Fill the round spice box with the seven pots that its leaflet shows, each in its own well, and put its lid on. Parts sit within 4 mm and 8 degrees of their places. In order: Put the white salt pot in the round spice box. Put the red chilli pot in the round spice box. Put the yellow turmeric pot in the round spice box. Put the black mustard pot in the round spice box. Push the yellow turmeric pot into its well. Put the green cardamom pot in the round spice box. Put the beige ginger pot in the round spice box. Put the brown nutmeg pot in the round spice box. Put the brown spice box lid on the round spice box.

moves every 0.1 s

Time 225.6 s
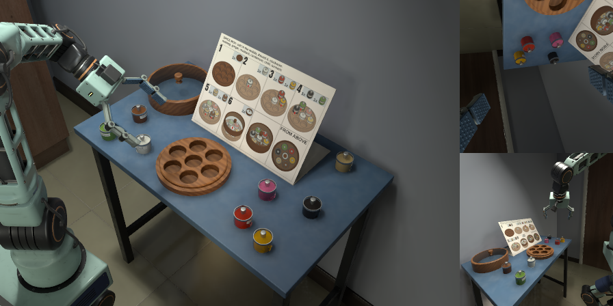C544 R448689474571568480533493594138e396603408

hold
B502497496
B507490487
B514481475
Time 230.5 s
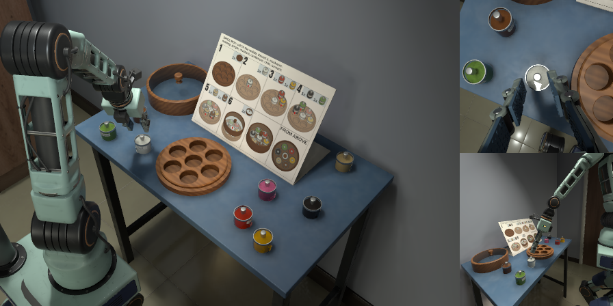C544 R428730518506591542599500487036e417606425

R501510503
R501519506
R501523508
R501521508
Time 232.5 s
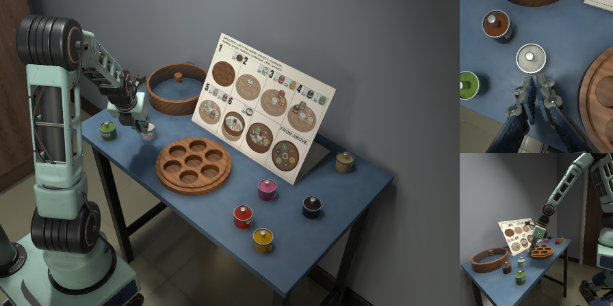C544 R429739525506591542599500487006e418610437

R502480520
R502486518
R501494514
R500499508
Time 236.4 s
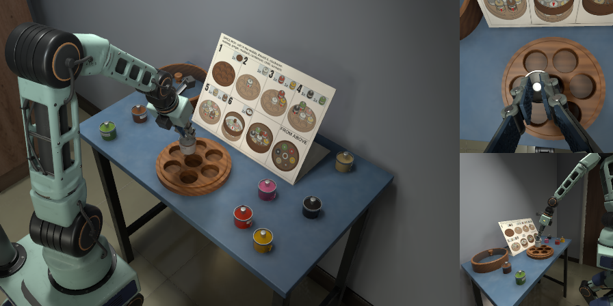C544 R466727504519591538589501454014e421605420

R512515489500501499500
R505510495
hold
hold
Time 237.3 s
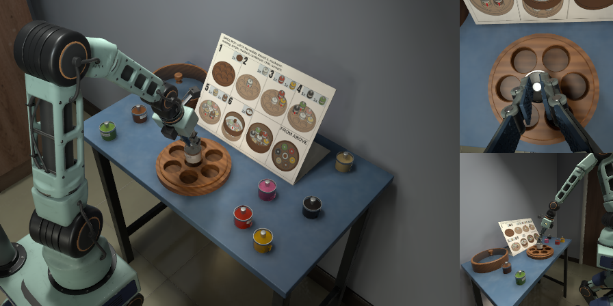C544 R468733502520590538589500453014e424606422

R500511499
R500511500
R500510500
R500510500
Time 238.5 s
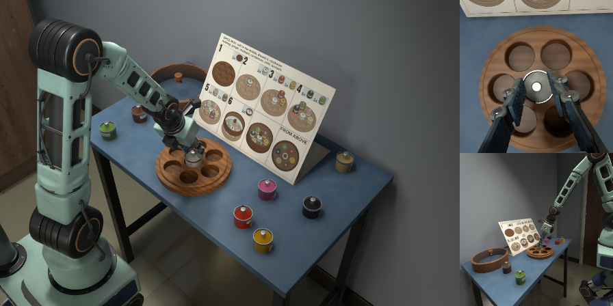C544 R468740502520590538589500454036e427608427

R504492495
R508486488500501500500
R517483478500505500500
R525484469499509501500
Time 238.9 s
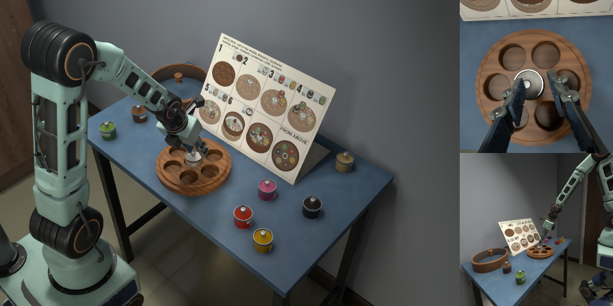C544 R473735496522590537587500451036e426606421

R530488463499513501500
R532490459499517501500
R530492456499518501500
R527495456499518501500
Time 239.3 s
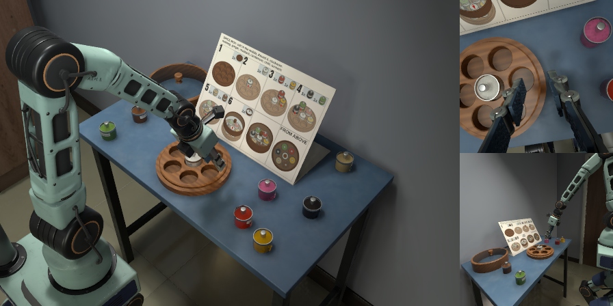C544 R484731481527591532576501435036e423604412

R526496455499518500500
R525498452499518500500
R521501453499514500500
R519504457499510500500
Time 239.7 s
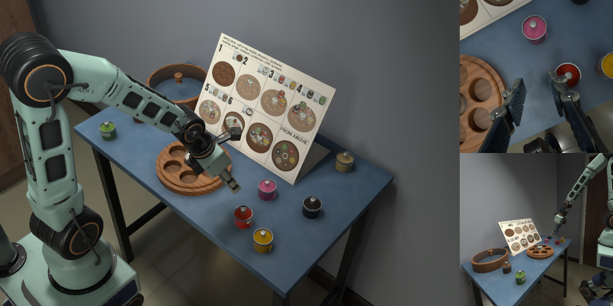C544 R495729459533591523555501416036e421603407

R515510468499506500500
R511513481
R506510492
R502504497
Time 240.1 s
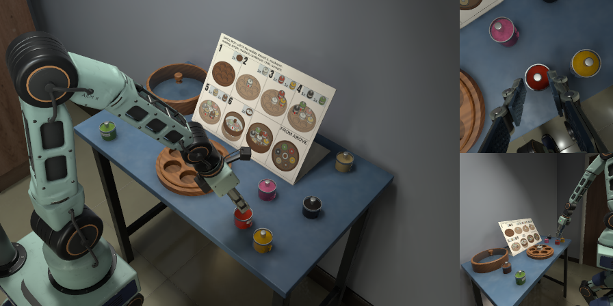C544 R500733449534592521550501414036e423604408

hold
hold
R503508502
R506515504
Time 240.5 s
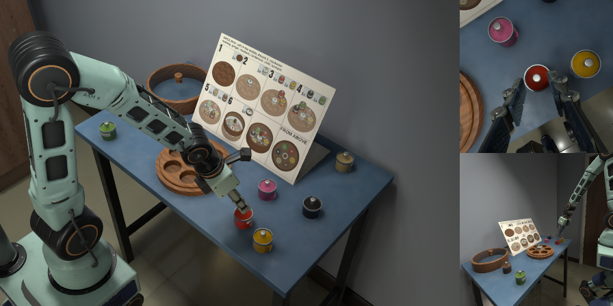C544 R501735449535592521551500414036e425604409

R507518504
R505515503
R504511503
R503508502
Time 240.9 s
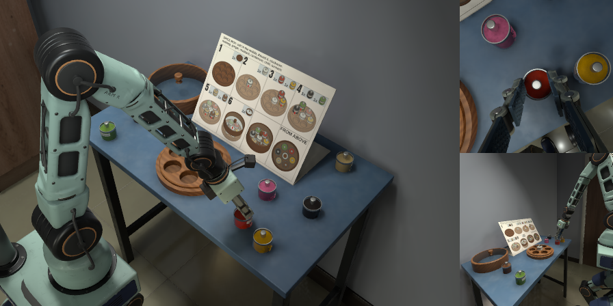C544 R503741451534592520550500414036e432606414

R502504501
hold
R500500500
R500500500500500500464
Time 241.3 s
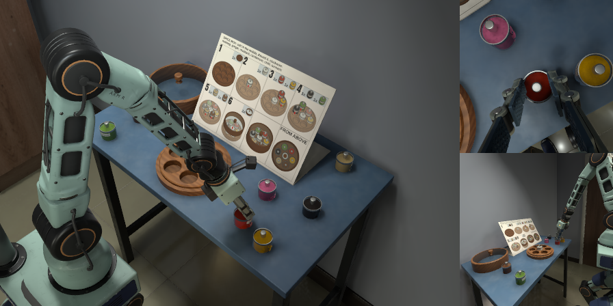C544 R504743451535592521551500414036e434606415

hold
hold
hold
hold
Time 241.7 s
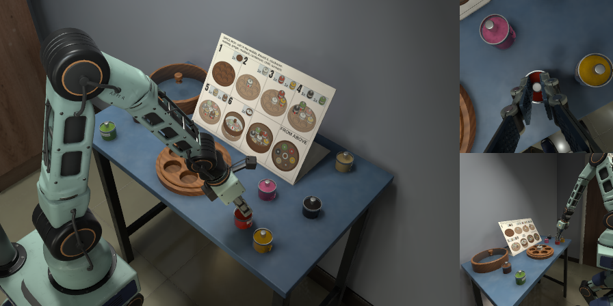C544 R503743451534592521551500414014e434606415

hold
hold
hold
R500491502
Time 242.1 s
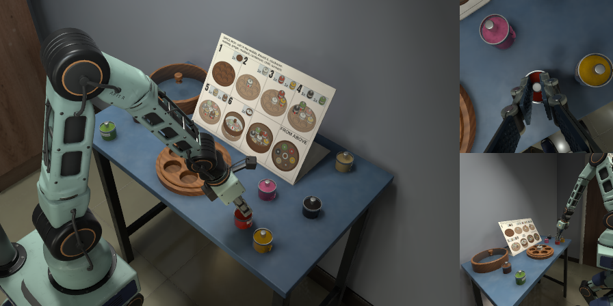C544 R504743451534592521551500414014e434606415

R500482506
R498476517500498500500
R497475528500495500500
R496476538500491500500
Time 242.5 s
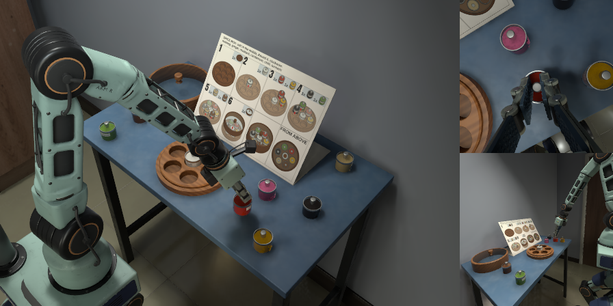C544 R503733458534592522554500416014e427605414

R492480543500488500500
R489483546500487500500
R486486548500486500500
R484489547501485500500
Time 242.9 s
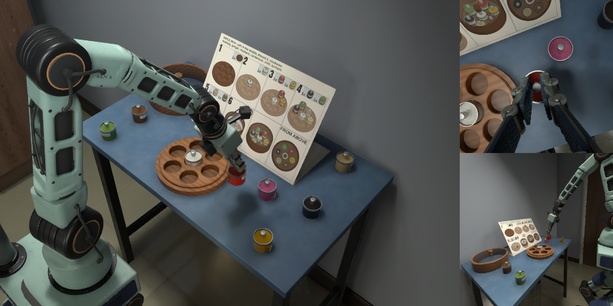C544 R499726478529592527569500427014e426605416

R481491547501485500500
R478495546501486500500
R477499544501488500500
R477505538501491500500e499505519
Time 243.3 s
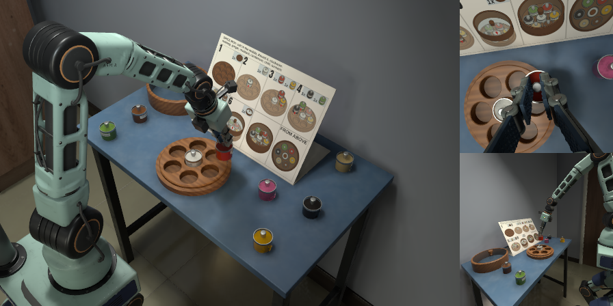C544 R491723496523592532581500441014e427607422

R479511530500494500500e499505520
R486516520
R494517510
R497511503501500500500
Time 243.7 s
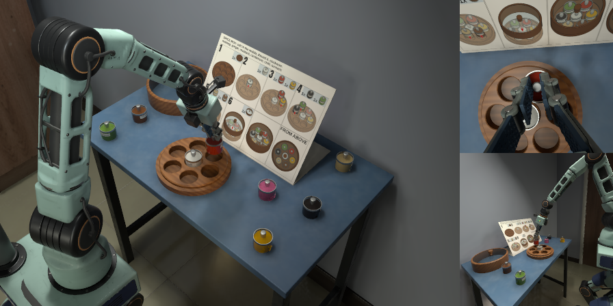C544 R484729507521592533585500447014e428609430

hold
R500499499
hold
R500501500
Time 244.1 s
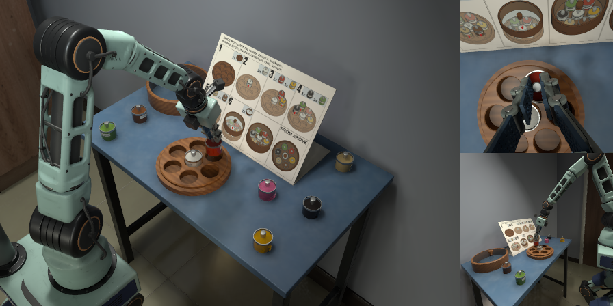C544 R483731507521592534585500447014e428609431

R501505500
R501510500
R501512500
R500511500
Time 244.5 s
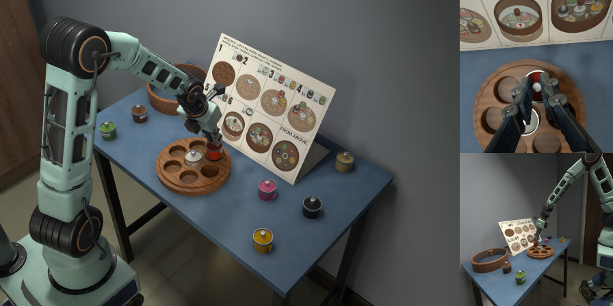C544 R484734508521592534585500447014e429610433

R500510500
R500510499
R500511500
R500509500
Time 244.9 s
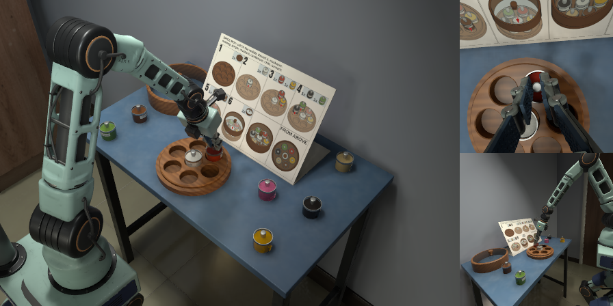C544 R484740508521592534585500447014e431611435

R500505500
hold
hold
R500502500500500500522
hold
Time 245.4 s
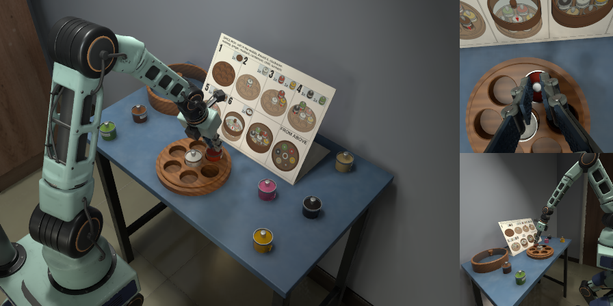C544 R484740507521592534585500447014e432612435

hold
hold
hold
R500500500
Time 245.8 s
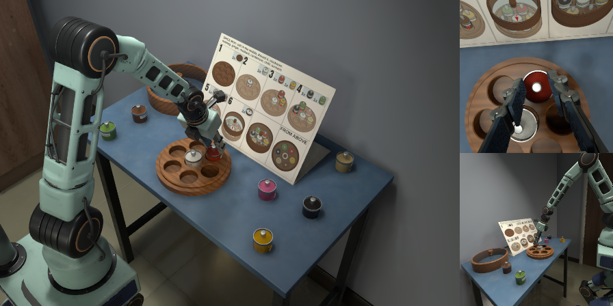C544 R484741507521592534585500447036e432612436

R501496497
R504490492
R509486482500501500500
R515485471500504500500
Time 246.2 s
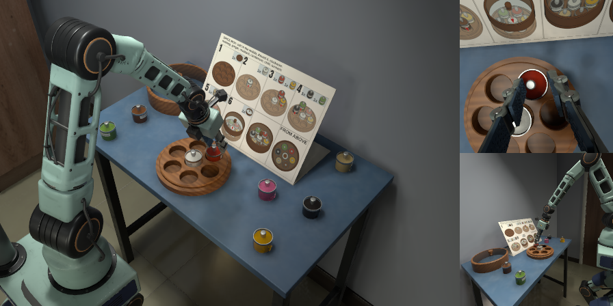C544 R486737504521592534585500447036e431610431

R519487463500508500500
R522489457500512500500
R522492454500514500500
R522494452499516500500
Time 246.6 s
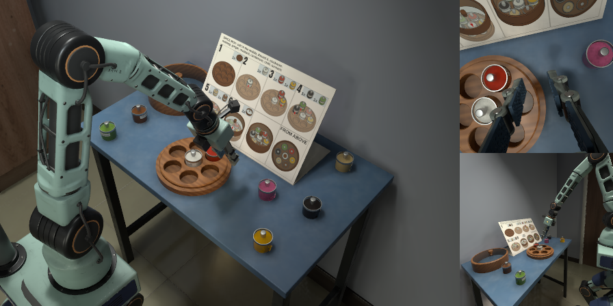C544 R494732486527591531575500434036e429607421

R520495452499518500500
R518496454500518500500
R517496454500517500500
R517497452499517500500
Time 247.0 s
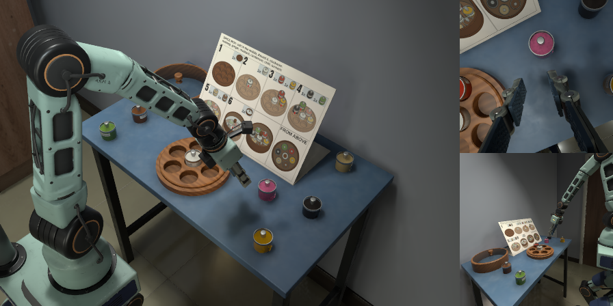C544 R502730465533591523556501417036e425605414

R516498450499517500500
R515500449499516500500
R513502450499512500500
R511504455499508500500
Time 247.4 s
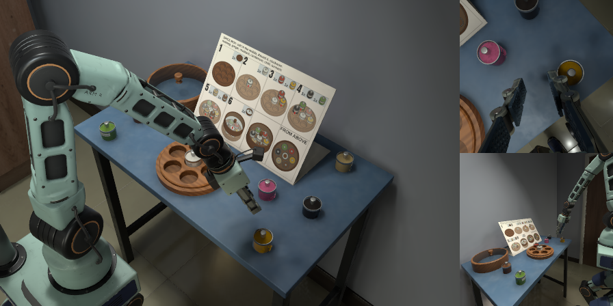C544 R508729443537592515536501407036e424604408

R510508463499505500500
R509512475
R507511485
R503505494
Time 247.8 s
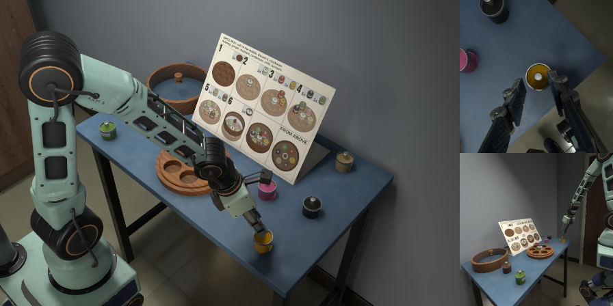C544 R512733431538592513532500405036e427604409

hold
hold
hold
hold
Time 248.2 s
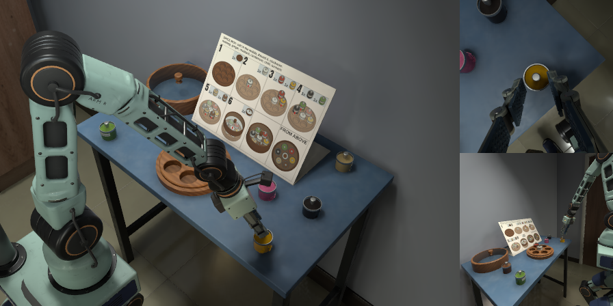C544 R512733431538592513532500405036e427604409

R504508502
R507516503
R508518503
R507515502
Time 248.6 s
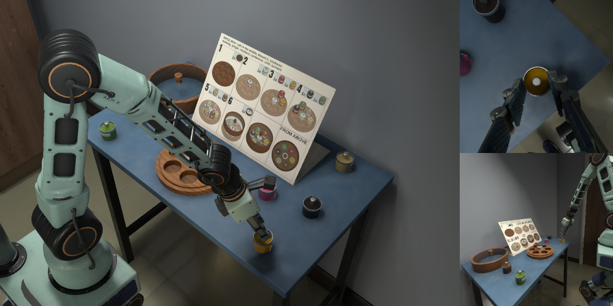C544 R514738432538592512532500405036e433606413

R505511502
R503509502
hold
R501501500
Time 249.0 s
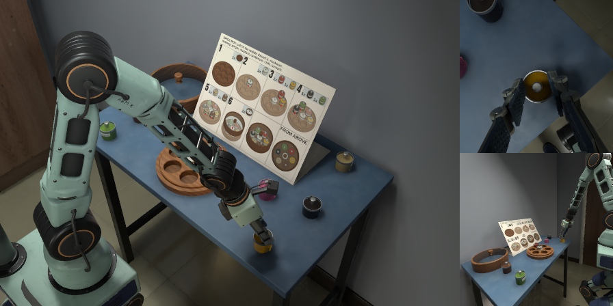C544 R515743433538592512532500405036e438607414

hold
R500500500500500500464
hold
hold
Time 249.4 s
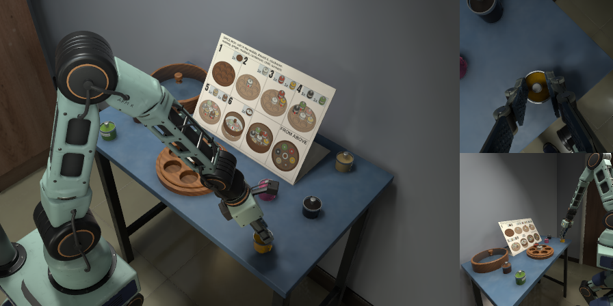C544 R516743433538592513532500405024e438607414

hold
hold
hold
hold
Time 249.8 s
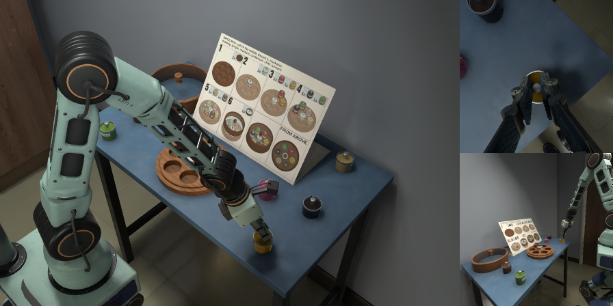C544 R516743433538592513532500405014e438607414

hold
R499490503
R498480508
R494475520500497500500
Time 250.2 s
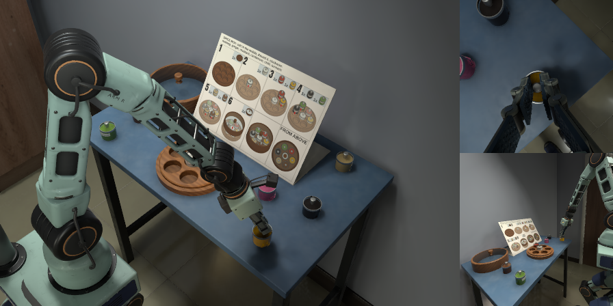C544 R515737435538592513532500405014e434606414

R490475533500493500500
R485477542500489500500
R481480546500485500500
R478484547501483500500
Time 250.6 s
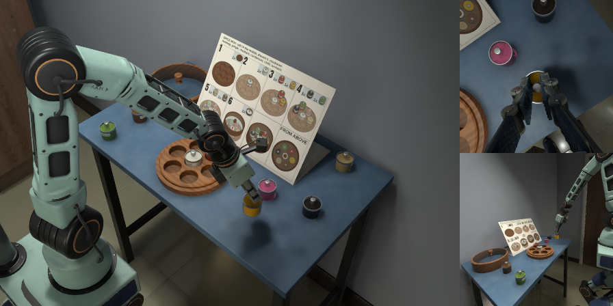C544 R508728454535592519549500413014e425604412

R475487548501482500500
R473490547500482500500
R470491547500481500500
R468495544501483500500
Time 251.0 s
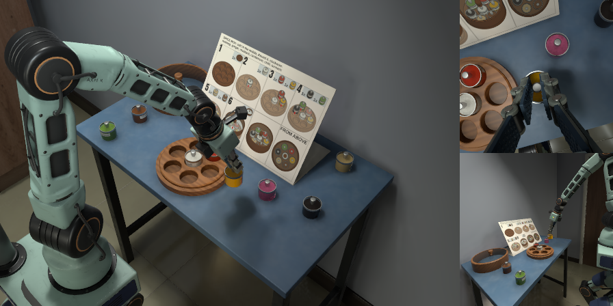C544 R498724472529592527569499427014e423604412

R467498543501485501500
R468504539501488501500
R470511533501492500500
R479516521501496500500
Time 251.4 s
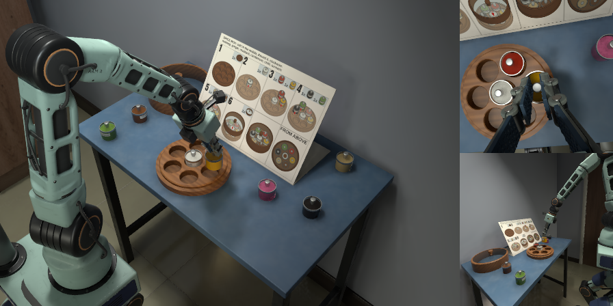C544 R483727490524592532581500441014e422605416

R488518511
R496512503
R499504500500500500500
hold
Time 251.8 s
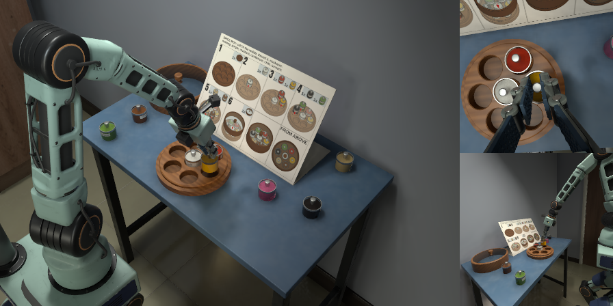C544 R481731492523592533581500442014e423606420

hold
R501504500
R501509500
R501512500
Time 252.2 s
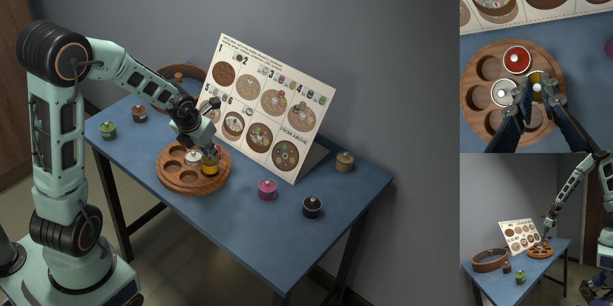C544 R481733492523592533581500441014e424606422

R500511500
R500510500
R500512500e503503509
R499515498
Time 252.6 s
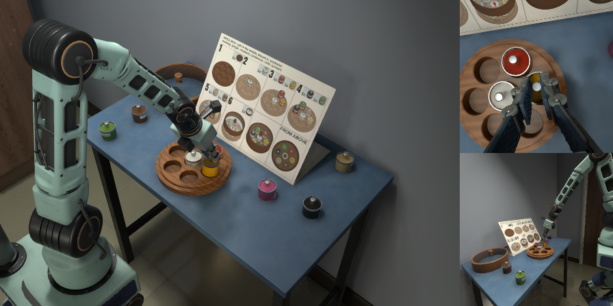C544 R482736493524591534581500442014e426607425

R498517496
hold
R497515496
hold
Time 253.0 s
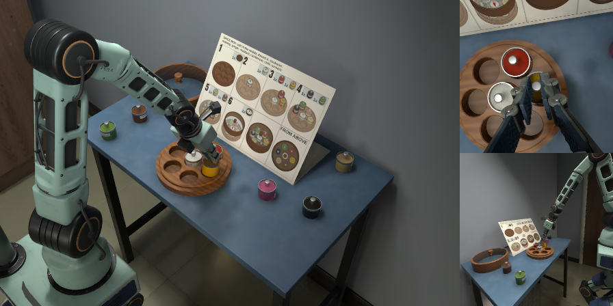C544 R482737493525590535581500441014e427607425

hold
R498508497499500501500
R499502499501500500500
R499498499502500499500
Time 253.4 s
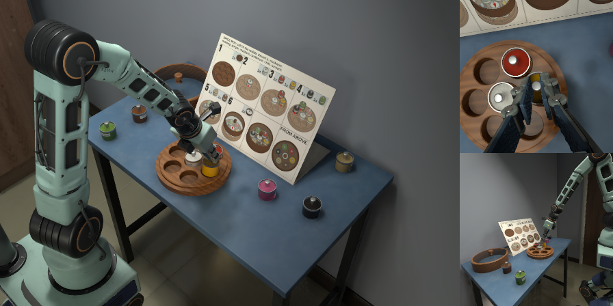C544 R482737493525590536581501441014e426607424

R498495498504500497500
R497493498506500496500
R498492497506500495500
R498494497505500496500
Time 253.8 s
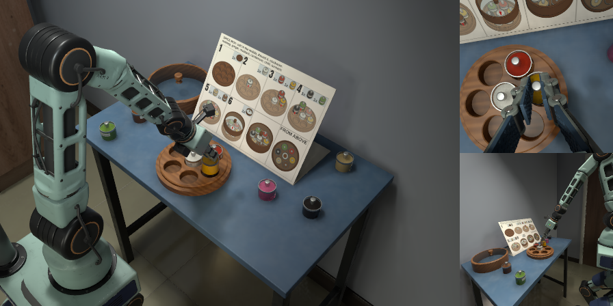C544 R481734492531585543581500441014e426606419

R498495497504500497500
R500497498503500498500
hold
hold
